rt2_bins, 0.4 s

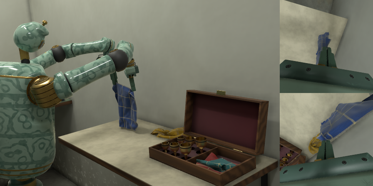R 600 -81 241, 14 -2 -99, 47 88 5, 1. L 596 87 258, 13 0 -99, 99 2 13, 2. Base. Camera -373 -1504 586, 57 80 -21, 80 -59 -8

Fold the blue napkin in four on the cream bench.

0 113 128 110 128 129 128 255 113 128 110 128 130 128 255 128 128 128
